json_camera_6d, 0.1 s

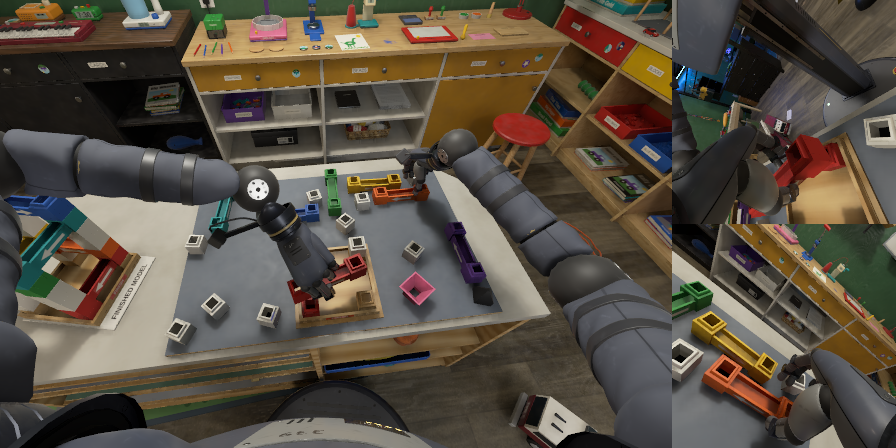R 212 -116 764, 0 60 80, -13 -80 59, 49, tips 15 15 125, 24 78 126, 7 79 126, -10 40 66, -22 39 59. L -29 113 541, 33 44 84, -43 -72 55, 22, tips 15 -26 124, 24 -63 126, 6 -64 125, -10 -43 56, -22 -42 51. Base. Head 4 53. Camera 611, 0 -60 -80
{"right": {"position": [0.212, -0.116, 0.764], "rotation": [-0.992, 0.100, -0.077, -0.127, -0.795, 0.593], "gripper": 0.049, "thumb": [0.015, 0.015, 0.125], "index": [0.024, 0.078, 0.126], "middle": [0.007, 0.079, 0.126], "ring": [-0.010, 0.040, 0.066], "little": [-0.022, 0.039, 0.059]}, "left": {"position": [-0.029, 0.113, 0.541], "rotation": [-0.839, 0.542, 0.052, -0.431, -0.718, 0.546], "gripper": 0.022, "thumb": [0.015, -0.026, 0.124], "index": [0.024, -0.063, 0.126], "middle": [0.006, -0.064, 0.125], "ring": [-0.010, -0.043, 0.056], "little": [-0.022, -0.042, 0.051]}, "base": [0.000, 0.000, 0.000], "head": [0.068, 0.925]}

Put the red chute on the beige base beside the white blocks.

{"right": {"position": [0.212, -0.115, 0.764], "rotation": [-0.992, 0.100, -0.078, -0.127, -0.795, 0.593], "gripper": 0.049, "thumb": [0.015, 0.015, 0.125], "index": [0.024, 0.078, 0.125], "middle": [0.007, 0.079, 0.125], "ring": [-0.010, 0.040, 0.065], "little": [-0.021, 0.039, 0.059]}, "left": {"position": [-0.018, 0.129, 0.541], "rotation": [-0.908, 0.383, 0.171, -0.216, -0.777, 0.591], "gripper": 0.007, "thumb": [0.018, -0.051, 0.116], "index": [0.022, -0.049, 0.121], "middle": [0.005, -0.052, 0.120], "ring": [-0.011, -0.044, 0.055], "little": [-0.022, -0.042, 0.051]}, "base": [0.000, 0.000, 0.000], "head": [0.065, 0.925]}
